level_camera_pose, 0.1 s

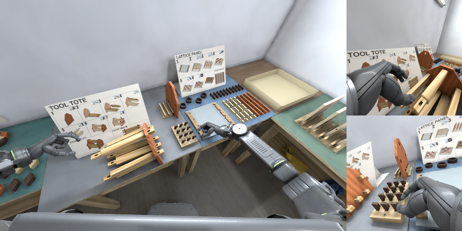R 147 606 365, -81 53 -25, -28 3 96, 6, tips 13 26 104, 14 51 105, 5 37 62, -8 34 55, -18 33 50. L -376 445 212, 74 66 12, 3 15 -99, 39, tips 13 -13 104, 20 -65 106, 5 -65 105, -8 -34 55, -18 -33 50. Base. Camera 670, 0 78 63, 100 0 0
R537651341419553475472503596006t500500500i500500500m500500500r500500500l500500500 L406611303574566512503515401039t500500500i500500500m500500500r500500500l500500500 B500500500

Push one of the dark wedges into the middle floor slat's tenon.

R536652341419553475472503596008t500499501i499502501r499500500l500499500
